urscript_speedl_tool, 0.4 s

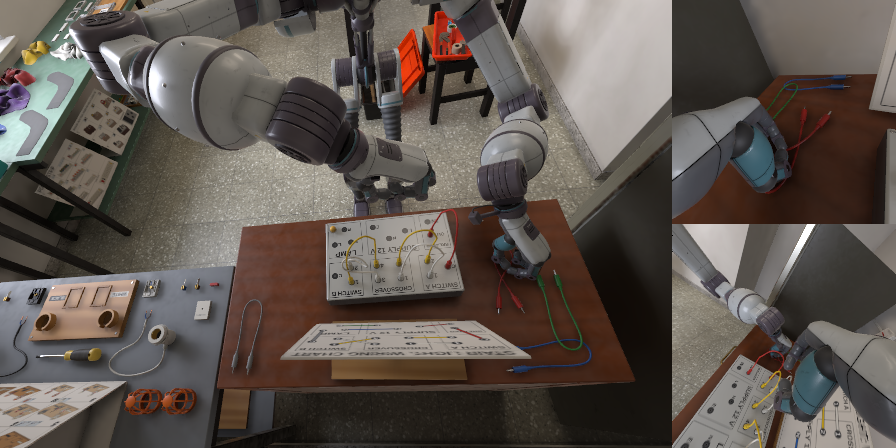R 36 490 324, 0 100 0, 100 0 3, 8, tips 24 38 133, 26 78 135, 9 54 93. L 314 801 284, -13 98 -15, -75 1 67, 0, tips 24 -49 133, 28 -64 135, 9 -55 89. Base. Camera 799, -14 86 49, 99 16 0

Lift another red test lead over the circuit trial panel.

speedl(in_tool([0.000, 0.000, 0.000, 0.00, 0.00, 0.00]), a=5) # right
rq_move(238) # right
set_thumb([0.000, 0.000, 0.000]) # right
set_index([0.000, 0.000, 0.000]) # right
set_middle([0.000, 0.000, 0.000]) # right
speedl(in_tool([0.000, 0.000, 0.000, 0.00, 0.00, 0.00]), a=5) # left
rq_move(255) # left
set_thumb([0.000, 0.000, 0.000]) # left
set_index([0.000, 0.000, 0.000]) # left
set_middle([0.000, -0.001, -0.015]) # left
set_base([0.000, 0.000, 0.000])
